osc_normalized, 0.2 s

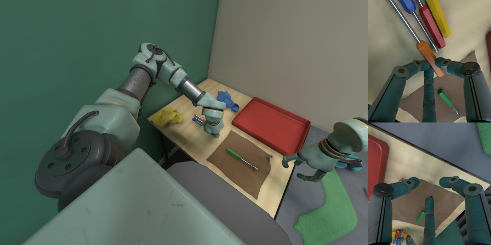R 492 -176 106, 0 0 -100, -99 16 0, 40, tips 0 -28 147, 24 14 147, -24 14 146. L 476 171 44, 29 -2 -96, 96 -4 29, 7, tips 0 19 146, 6 -5 147, -5 -5 147. Base. Camera 85 49 590, 49 41 -77, 64 -77 0

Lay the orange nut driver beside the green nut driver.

[0.000, 0.000, 0.000, 0.000, 0.000, 0.000, 0.44, 0.000, 0.000, 0.000, 0.000, 0.000, 0.000, 0.000, 0.000, 0.000, 0.004, 0.000, 0.003, 0.000, 0.000, 0.000, 0.94, 0.000, 0.000, 0.000, 0.000, 0.000, 0.000, 0.000, 0.000, 0.000, 0.000, 0.000, 0.000]
